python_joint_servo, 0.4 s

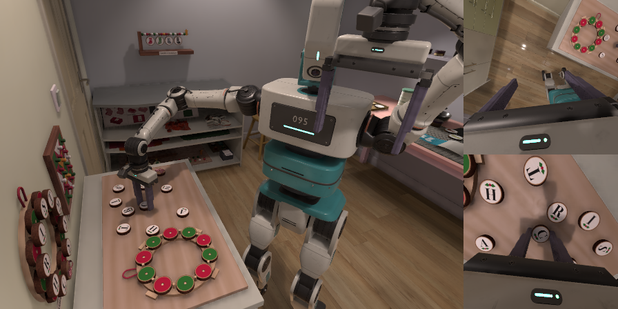R joints 57 78 -76 94 82 -73 12, 401 -480 29, 0 0 -100, 7 -100 0, 48. L joints 160 24 -130 74 -32 107 -144, 395 195 536, 0 0 -100, 0 -100 0, 128. Torso joints 396. Base. Camera 905 262 745, -72 -49 -49, -57 82 4
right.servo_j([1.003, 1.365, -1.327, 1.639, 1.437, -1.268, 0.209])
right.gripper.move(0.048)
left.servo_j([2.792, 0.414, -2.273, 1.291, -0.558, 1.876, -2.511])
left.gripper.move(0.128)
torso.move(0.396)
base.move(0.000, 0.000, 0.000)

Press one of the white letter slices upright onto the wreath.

right.servo_j([1.134, 1.383, -1.349, 1.727, 1.460, -1.378, 0.249])
right.gripper.move(0.038)
left.servo_j([2.791, 0.415, -2.274, 1.293, -0.559, 1.875, -2.511])
